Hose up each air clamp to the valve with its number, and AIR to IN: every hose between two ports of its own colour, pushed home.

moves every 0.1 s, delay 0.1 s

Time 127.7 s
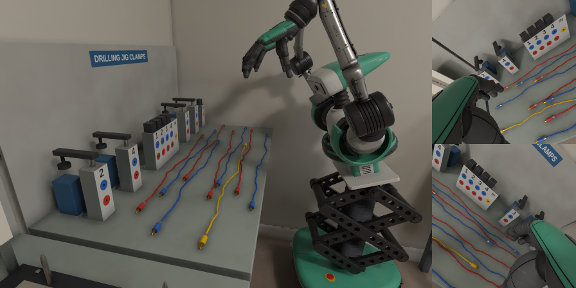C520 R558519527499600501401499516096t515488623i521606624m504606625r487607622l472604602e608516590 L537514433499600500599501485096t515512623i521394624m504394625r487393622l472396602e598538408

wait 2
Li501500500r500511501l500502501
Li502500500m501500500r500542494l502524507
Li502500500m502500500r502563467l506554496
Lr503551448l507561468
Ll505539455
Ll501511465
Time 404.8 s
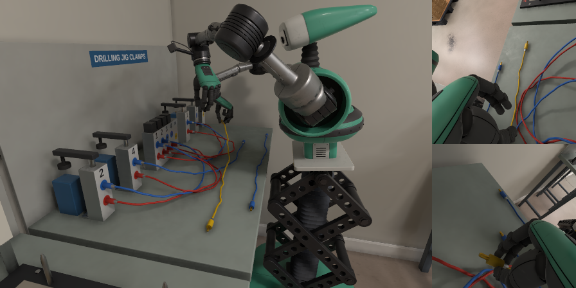C520 R506582559487599510596510526008t514533624i523557626m505556625r490542556l478541551e554516591 L487545467480596518448474581025t515473624i523433625m507434625r490460566l479461559e515491405

R493492542502480505500
R508500547502480505500
R517507548502481506500
R519511548502481506500
R518514547502481505500
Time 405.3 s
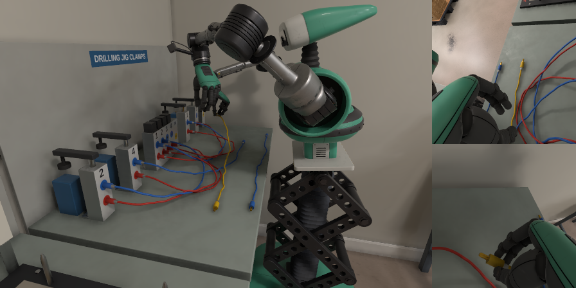C520 R502579580475597506580517557008t514533624i523557626m505556625r490542556l478541551e566514597 L487545467480596518448474581025t515473624i523433625m507434625r490460566l479461559e515491405

R516514547502481504500
R515513548502481504500
R513512549502481505500
R511512550502481505500
R505511550502481505500
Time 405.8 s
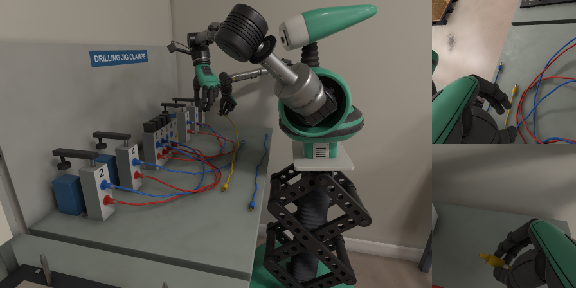C520 R508585605467594498554521581008t514533624i523557626m505556625r490542556l478541551e592526607 L487545467480596518448474581025t515473624i523433625m507434625r490460566l479461559e515491405

R498511549502482505500
R484513544502487504500
R472514536502492503500e481497501 Le500500500
R467513523501496501500
R472511511
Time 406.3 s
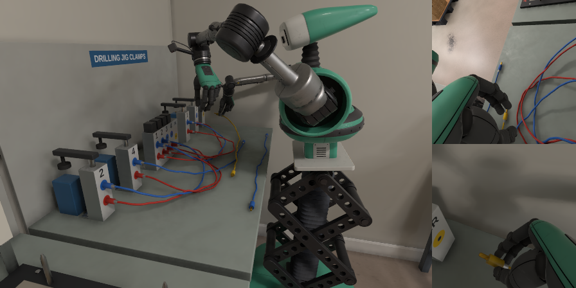C520 R503591628462592490529522593008t514533624i523557626m505556625r490542556l478541551e598532607 L487544467480596518448474581025t515473624i523433625m507434625r490460566l479461559e515491405

R483505504
hold
hold
R500499500
hold
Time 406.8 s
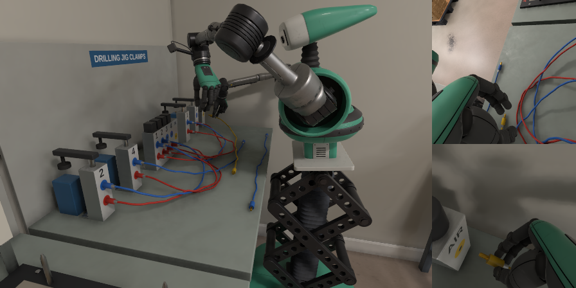C520 R495594631462592490528522593008t514533624i523557626m505556625r490542556l478541551e590531607 L487544467480596518448474581025t515473624i523433625m507434625r490460566l479461559e515491405

R498500500
R492499501
R486498502
R484498502
R487498503
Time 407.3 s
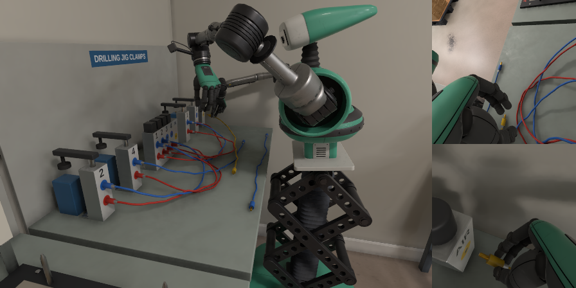C520 R492594631462592490528522593008t514533624i523557626m505556625r490542556l478541551e587530607 L487544467480596518448474581025t515473624i523433625m507434625r490460566l479461559e515491405

R491499503
R495499502
R496500501
R497499501
hold
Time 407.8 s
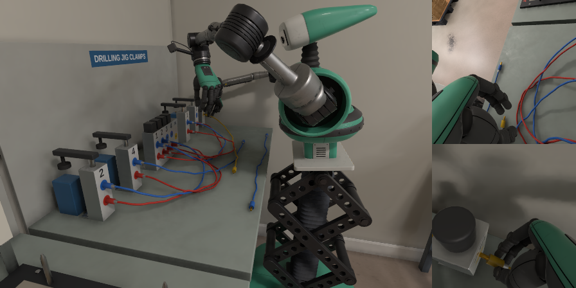C520 R487594632462592490528522593008t514533624i523557626m505556625r490542556l478541551e582529606 L487545467480596518448474581025t515473624i523433625m507434625r490460566l479461559e515491405

R499499500
hold
hold
R497497501499498495500
R495495503498496489500
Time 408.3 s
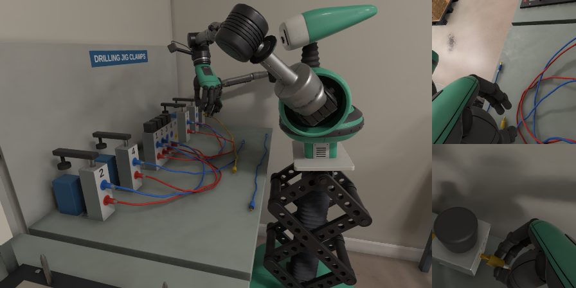C520 R487594633462592490528522593008t513533624i523557626m505556625r490542556l478541551e582529606 L487544467480596518448474581025t515473624i523433625m507434625r490460566l479461559e515491405

R492493503497496486500
R490493503497496486500
R492495501498497491500
R494497500
hold
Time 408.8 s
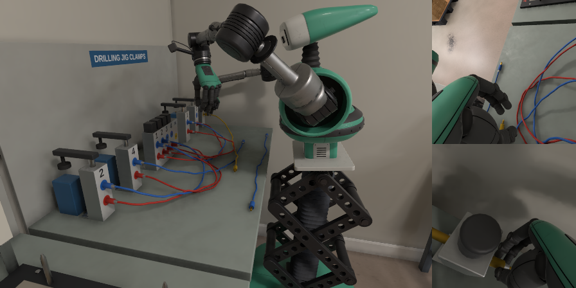C520 R486592634483597485527519594008t512533624i523557626m504556625r490542556l478541551e571526602 L487544467480596518448474582025t515473624i523433625m507434625r490460566l479461559e515491405

hold
R491497497500504500500t507533485i497481492m501485492r500501500
R486496494500509500500t508537482i497479491m501483491
R483495491500512500500t507538481m499482490
R480495489499511501500t507538481i498477490
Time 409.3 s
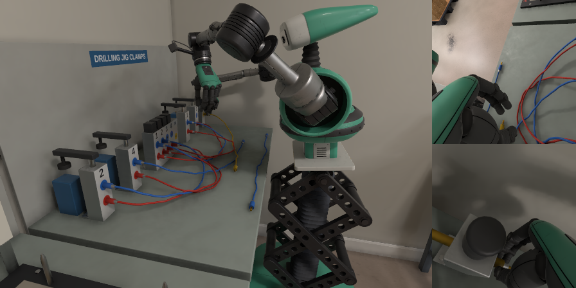C520 R485592633483598486533519592008t513534624i521557626m506556625r490543556l478541551e567526601 L487544467480596518448474582025t515473624i523433625m507434625r490460566l479461559e515491405

R480495490
R479494491500498503500
R479495494501490505500
R480495496501485506500
R480495498501482506500
